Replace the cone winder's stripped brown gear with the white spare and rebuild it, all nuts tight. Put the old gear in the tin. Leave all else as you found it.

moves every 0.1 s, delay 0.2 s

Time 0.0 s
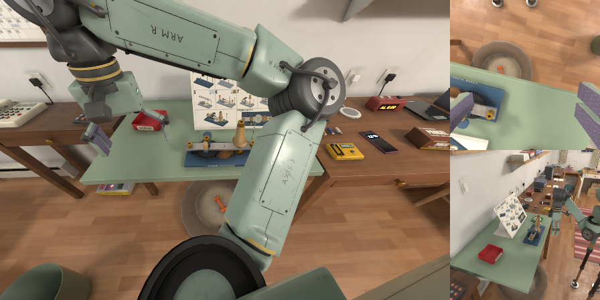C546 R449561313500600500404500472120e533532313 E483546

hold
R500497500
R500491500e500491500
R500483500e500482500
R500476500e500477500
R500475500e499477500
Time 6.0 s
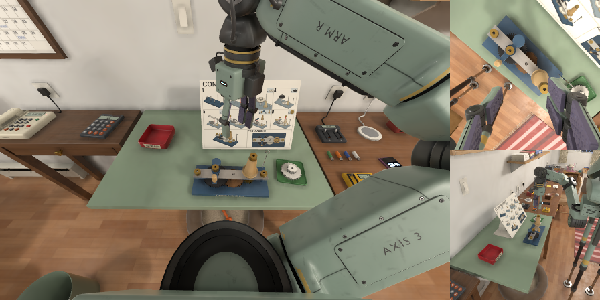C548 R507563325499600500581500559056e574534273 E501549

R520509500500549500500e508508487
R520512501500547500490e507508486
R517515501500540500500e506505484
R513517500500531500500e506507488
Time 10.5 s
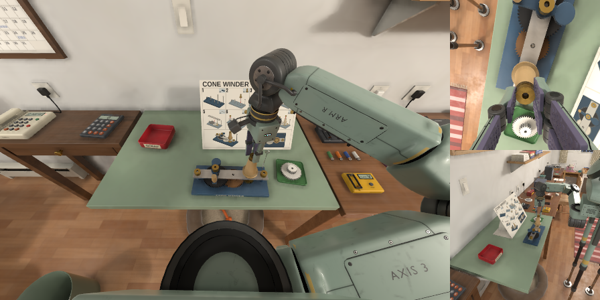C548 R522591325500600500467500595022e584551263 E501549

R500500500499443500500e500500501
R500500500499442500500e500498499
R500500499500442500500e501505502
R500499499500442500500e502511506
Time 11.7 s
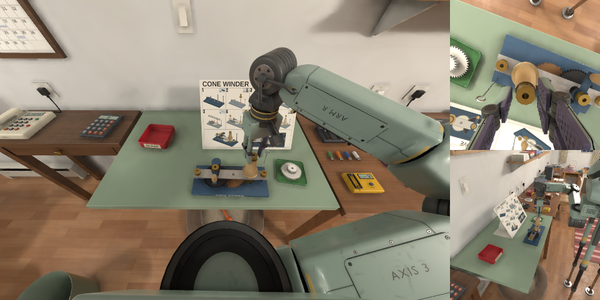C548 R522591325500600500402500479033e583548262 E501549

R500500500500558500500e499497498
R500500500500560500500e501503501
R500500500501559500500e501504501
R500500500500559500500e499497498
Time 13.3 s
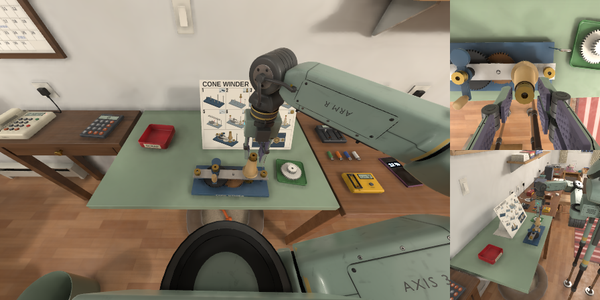C548 R522591325500600499599500484033e581541258 E501549

R500500500500559499500e499498500
R500500500500559500500e500499499
R500500500500560500500e500500499
R500500500500559500500e501503501
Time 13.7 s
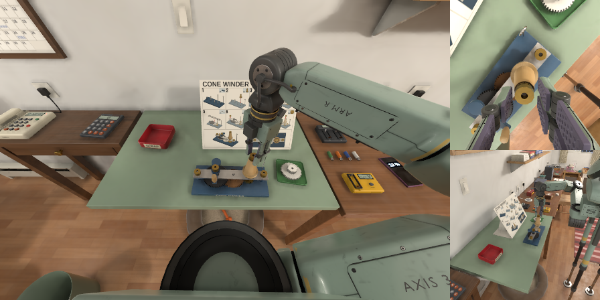C548 R522591325500600500551500414033e581541258 E501549

R500500500500555500484e500500500
R500500500500534500500
R500500500500512500500
hold
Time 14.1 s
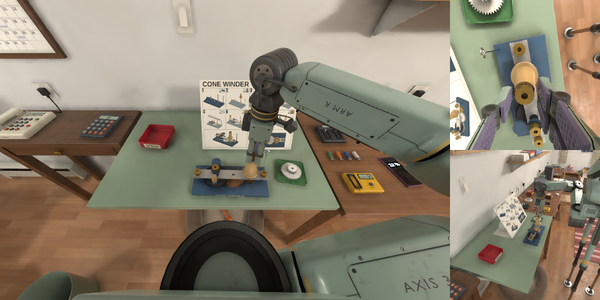C548 R522591325500600500467500406032e581541258 E501549

hold
R499500499500475500500e505516509
R499500499500451500493
R500500499500442500504e507526514
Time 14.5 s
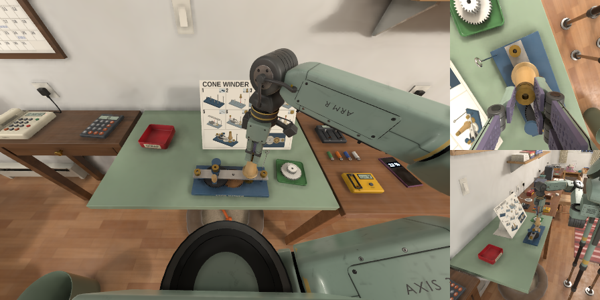C549 R522592325500600500457500410023e580540257 E501549

R500500499500442500500e504515508
R500500499500441500500e501504502
R500500499500440500500e499498500
R500500499500441500500e500503502
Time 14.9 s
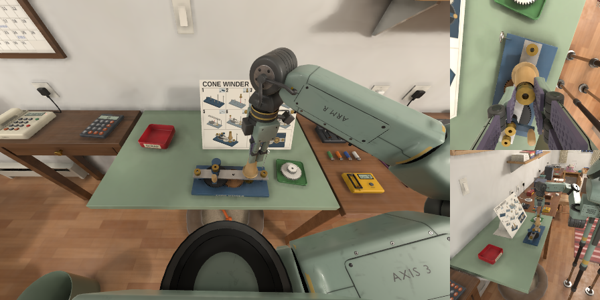C549 R522591325500600500532500405022e584550262 E501549

R500500499500441500500e500503502
R500500499499440500500e499498500
R501500499500441500500e499499500
R501500499500441500500e500502501
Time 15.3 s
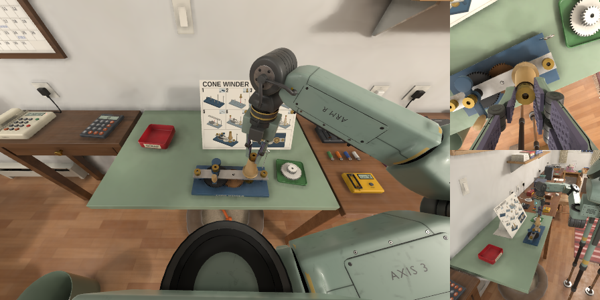C549 R522591325500600500594500465022e584550263 E501549

R501500500500442500500e500499500
R501500500500441500500e500499499
R501500500500441500500e500502502
R500499500500443500500e500501501
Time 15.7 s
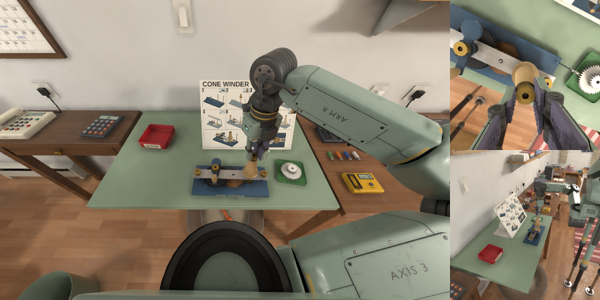C548 R522591325500600500587500549022e584550263 E501549

R500499500500442500500e499495498
R500499500500441500500e499496498
R500499500500442500500e500501501
R500499500500441500500e500501501
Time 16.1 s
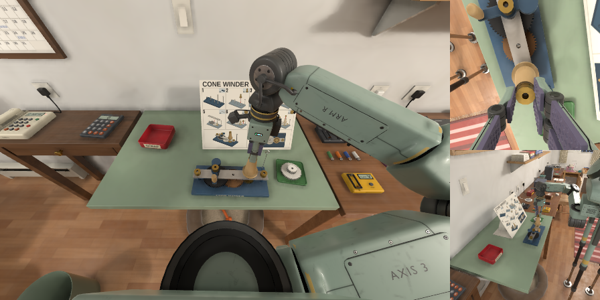C548 R522591325500600500518500598022e583550262 E501549

R500499500500441500500e500498499
R500499500500442500500e500501501
R500499500500443500500e500501501
R500499500500441500500e500500500
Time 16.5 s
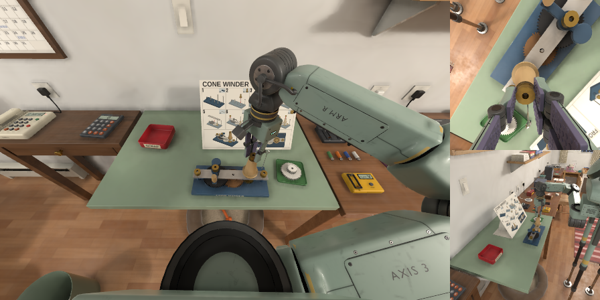C548 R522591325500600500436500577022e583550262 E501549

R500499500500442500500e500500500
R500499500500440500500e500501501
R500499500500445500511
R500499499500466500500
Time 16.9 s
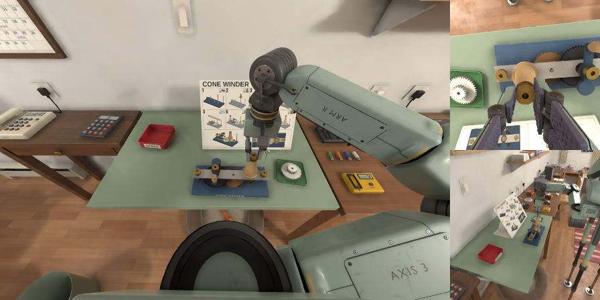C548 R522591325500600500400500501022e584550263 E501549

R500500500500492500500e500501501
R500501500500523500500
R500500500500547500500
R500500500500557500500e491467483
